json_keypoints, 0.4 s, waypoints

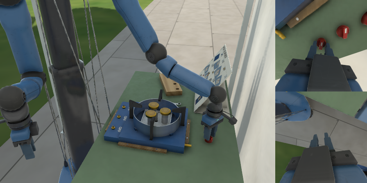R 328 -322 182, 0 0 -100, 94 -35 1, 24. L 559 387 34, 1 1 -100, 2 100 1, 30. Base. Camera 1012 -354 768, -69 50 -52, 60 80 -1
{"right": {"points": [327.5, -321.7, 301.6, 307.5, -314.4, 181.4, 348.5, -329.6, 181.7]}, "left": {"points": [558.1, 386.1, 154.2, 559.3, 411.6, 34.4, 558.4, 361.9, 34.1]}, "base": [0.0, 0.0, 0.000]}

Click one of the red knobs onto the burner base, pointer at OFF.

{"right": {"points": [327.5, -321.5, 301.6, 307.5, -314.3, 181.4, 348.5, -329.4, 181.7]}, "left": {"points": [557.8, 386.0, 147.7, 559.1, 411.5, 27.9, 558.2, 361.8, 27.6]}}
